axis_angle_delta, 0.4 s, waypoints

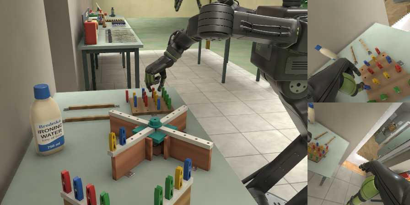R 353 -384 382, -1 0 -100, 100 0 -1, 96, tips 15 -12 123, 21 106 124, 4 106 125, -13 107 122, -28 104 102. L 518 14 100, 1 0 -100, -98 -20 -1, 10, tips 14 -29 124, 15 -65 126, 6 -43 74, -10 -41 66, -22 -39 60. Base. Camera 506 1062 464, 1 -93 -38, -100 -1 0

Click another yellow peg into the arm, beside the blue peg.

right position: 0.0 0.1 0.0; rotation: -0.82 -0.23 0.52 0.1; thumb: 0.0 0.0 0.0
left position: -0.6 -3.3 -1.6; rotation: -0.38 0.08 0.92 1.1; gripper: 1.0; thumb: 0.0 0.0 0.0; index: 0.0 0.1 0.0; middle: 0.0 0.0 0.0; ring: 0.0 0.0 0.0; little: 0.1 0.0 0.0
base: 0.0 0.0 0.0
